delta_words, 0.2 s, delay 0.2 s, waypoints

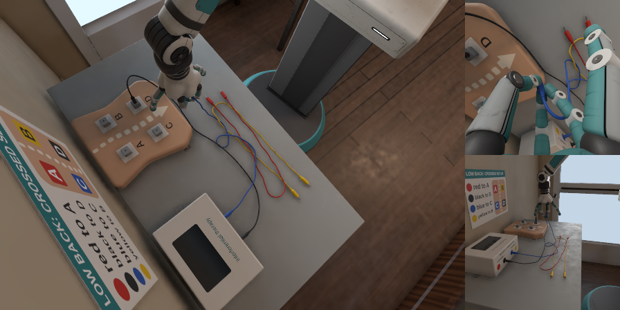R -66 644 360, 4 100 9, 65 4 -76, 7, tips 0 -16 147, 89 -29 145, 6 6 146, -7 7 147, -89 -29 145. Base. Camera 804, 11 95 28, 99 -11 0

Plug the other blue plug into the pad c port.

R left 64 down 9 near 59 tipnear 12 ccw 5 tipright 9 close 7t500507496i501500499m496496497r506495496l500500500 B500500500
